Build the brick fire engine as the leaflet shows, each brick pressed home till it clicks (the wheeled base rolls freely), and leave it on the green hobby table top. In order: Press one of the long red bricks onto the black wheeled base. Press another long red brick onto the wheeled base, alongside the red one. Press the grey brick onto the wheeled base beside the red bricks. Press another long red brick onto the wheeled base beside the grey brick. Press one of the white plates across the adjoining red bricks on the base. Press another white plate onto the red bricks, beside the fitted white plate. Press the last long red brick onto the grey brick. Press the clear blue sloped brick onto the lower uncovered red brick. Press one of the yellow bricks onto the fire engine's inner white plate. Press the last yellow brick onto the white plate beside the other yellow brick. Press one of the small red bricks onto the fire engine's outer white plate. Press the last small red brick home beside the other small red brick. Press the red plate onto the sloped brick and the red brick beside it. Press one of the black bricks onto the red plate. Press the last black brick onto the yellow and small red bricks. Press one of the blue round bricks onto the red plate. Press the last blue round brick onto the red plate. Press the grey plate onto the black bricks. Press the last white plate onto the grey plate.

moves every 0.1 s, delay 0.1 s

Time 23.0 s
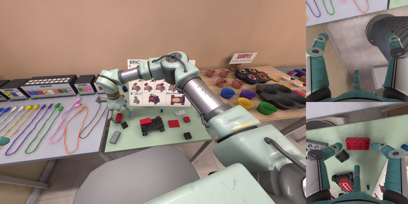C545 R453619344500600500551500586081t500451647i542524647m458524646e521542337 L392558268500600500589500546142t500582647i571459647m429459647e360530214 E482545

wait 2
R502501500
R503505501
R503512501
R503516502
R502516501
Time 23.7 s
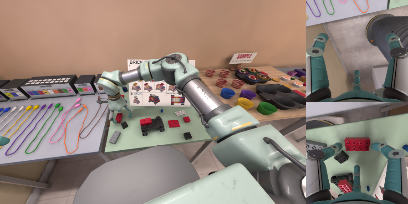C545 R454623345500600500551500586081t500451647i542524647m458524646e521544338 L392558268500600500589500546142t500582647i571459647m429459647e360530214 E482545

R501512500t500504500i496498500m504498500
Rt500505499i496497499
Rt500505498i496497499m504498499
Rt500505497i496498497m504498497
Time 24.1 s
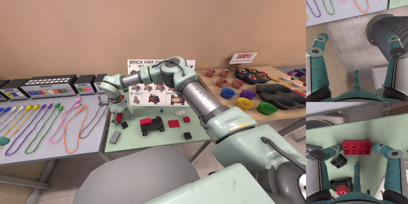C545 R454626345500600500551500586074t500455646i539522646m461522646e521547338 L392558268500600500589500546142t500582647i571459647m429459647e360530214 E482545

Rt500503500i496497500m504498500
hold
Rt500505499i495495499m504498499
R502493499
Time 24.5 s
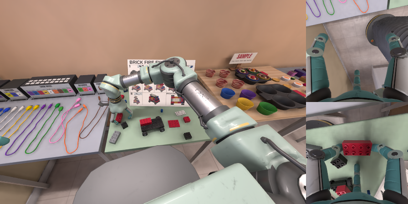C545 R454626345500600500551500586069t500456646i537523646m465520646e521547338 L392558268500600500589500546142t500582647i571459647m429459647e360530214 E482545

R503485499500501500500
R509472495500507500500
R517462490500514500500
R530459481500526500500
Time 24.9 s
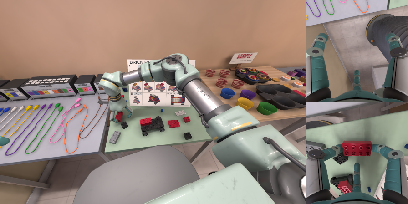C545 R456619344500600500556500583067t500457645i537523645m468519644e524542338 L392558268500600500589500546142t500582647i571459647m429459647e360530214 E482545

R541464475500536500500
R551476469500545500500
R556487466499550500500
R558495464499552500500
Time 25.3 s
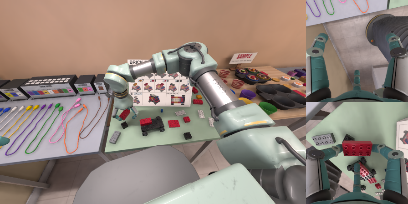C545 R471610335500600501587500549067t500457645i537523645m468519644e539535341 L392558268500600500589500546142t500582647i571459647m429459647e359530214 E482545

R558498464499552500500
R554500467499549500500
R548500471500543500500
R536502478500533500500
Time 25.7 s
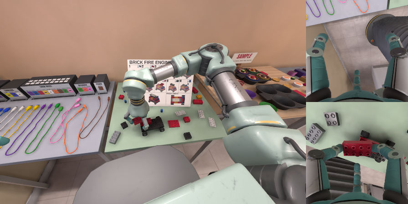C545 R489610324499600500600501494067t500457645i537523645m468519644e555538342 L392558268500600500589500546142t500582647i571459647m429459647e359530214 E482545

R525504484500523499500
R513505491i496494499
hold
R502501499499501500500
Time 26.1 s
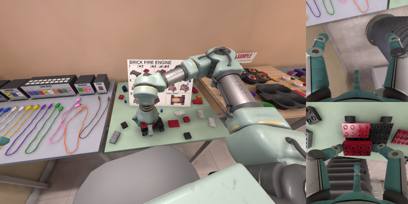C545 R495611320500600500597500474067t500457645i537523645m468519644e560540342 L392558268500600500589500546142t500582647i571459647m429459647e359530214 E482545

hold
hold
hold
hold
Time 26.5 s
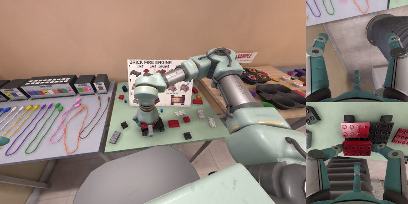C545 R495612320500600500597500474067t500457645i537523645m468519644e560540342 L392558268500600500589500546142t500582647i571459647m429459647e359530214 E482545

R501500499
hold
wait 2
R500498500501500500500
R499499500502500500500
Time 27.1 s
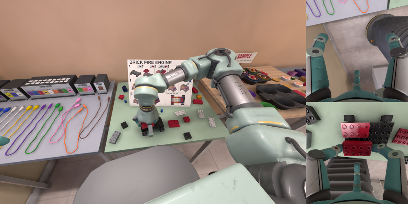C545 R495612320500600500597500474067t500457645i537523645m468519644e560540342 L392558268500600500589500546142t500582647i571459647m429459647e359530214 E482545

R498501500503499500500
R498504500503499501500
R499508500503499501500
R500512500
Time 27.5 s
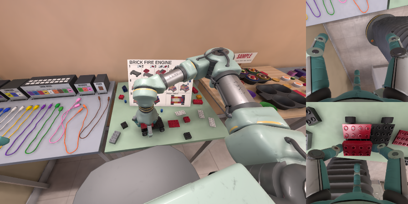C545 R494613320500600503597501475067t500457645i537523645m468519644e559541342 L392558268500600500589500546142t500582647i571459647m429459647e359530214 E482545

R501512499
R501509499500500500500
R501506499
R501504500
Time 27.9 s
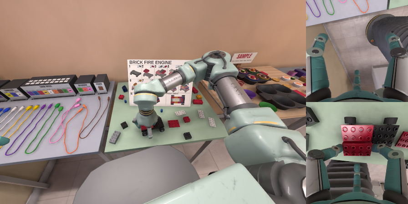C545 R494617320500600504597501475067t500457645i537523645m468519644e558543342 L392558268500600500589500546142t500582647i571459647m429459647e359530214 E482545

R501503500
R501502500
hold
hold
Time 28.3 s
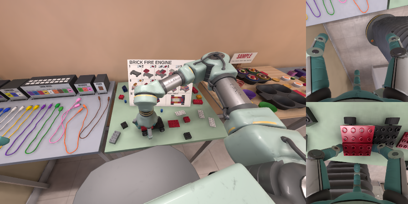C545 R494618320500600504597501475067t500457645i537523645m468519644e558544342 L392558268500600500589500546142t500582647i571459647m429459647e359530214 E482545

R501500499
hold
hold
hold
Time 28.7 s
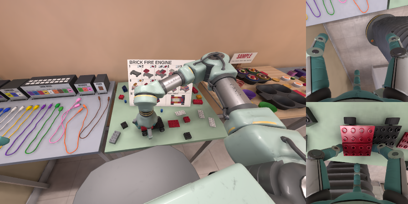C545 R494618320500600504597501475067t500457645i537523645m468519644e558544342 L392558268500600500589500546142t500582647i571459647m429459647e359530214 E482545

Rt500503499i498496499
Rt500501500i499499500
Rt500499501i501500501m499500501
Rt500498502i502501502m498501503
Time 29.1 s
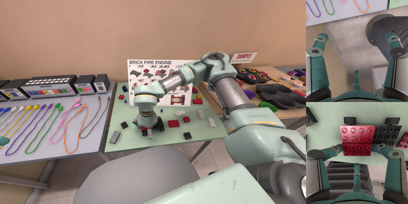C545 R494618320500600504597501475068t500456645i538523645m468519644e558544342 L392558268500600500589500546142t500582647i571459647m429459647e359530214 E482545

Rt500497502i503501502m497502503
Rt500496501i503502501m496502502
Ri504502500
hold
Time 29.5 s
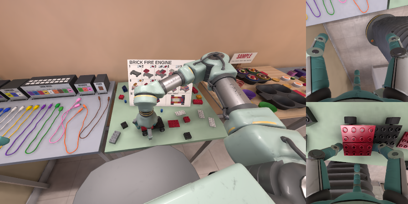C545 R494618320500600504597501475076t500452647i540525646m464521647e558544343 L392558268500600500589500546142t500582647i571459647m429459647e359530214 E482545

R501498500
R501492500i503501501
R501485500
R501480499i500499501m498501500
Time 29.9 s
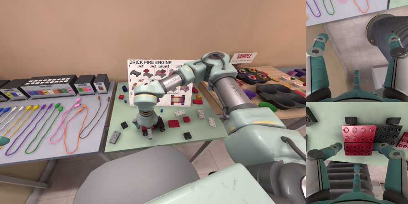C545 R494616320500600504597501475079t500451647i544526647m463521647e558543342 L392558268500600500589500546142t500582647i571459647m429459647e359530214 E482545

R501480499t500504500i497497500m502499495
R501485499t500511493i490493494m510495485
Rt500512490i490494492m510494486
R501498501t500512488i489494488m509495491
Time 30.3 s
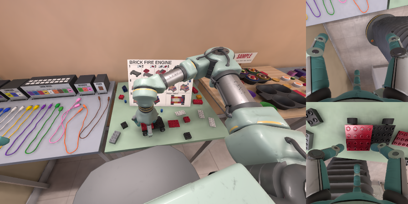C545 R494611320500600504597501475058t500462641i535520642m472517635e558539342 L392558268500600500589500546142t500582647i571459647m429459647e359530214 E482545

R501500502t500511492i490494491m509494498
R501501502i490494494m511494500
R500501502499500500500i491494498m510494500
R500501502t500503500i491495499m510494500
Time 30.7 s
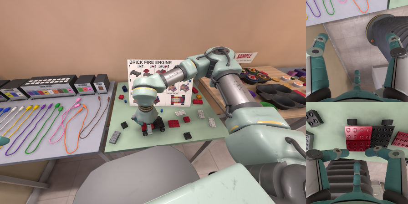C545 R493612321500600503597501475033t500472633i523513633m483510633e559539342 L392558268500600500589500546142t500582647i571459647m429459647e359530214 E482545

R500501502t500504500i489494500m505497500
R501501502t500506500i490494500m504497500
R501502502t500512500i495497500
R501501502499500500500i499499499m501500499
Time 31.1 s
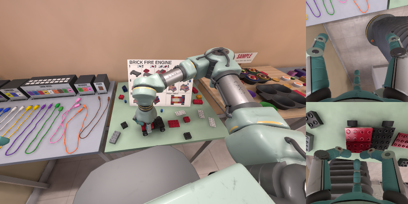C545 R493612322500600503597501475015t500480633i512507633m489506633e559540342 L392558268500600500589500546142t500582647i571459647m429459647e359530214 E482545

R500501502t500502497i494497496m506497496
R500501502t500502500i498499500m501500500
R500501502t500502499i497498499m503498499
R501501502t500507497i494496495m506496495
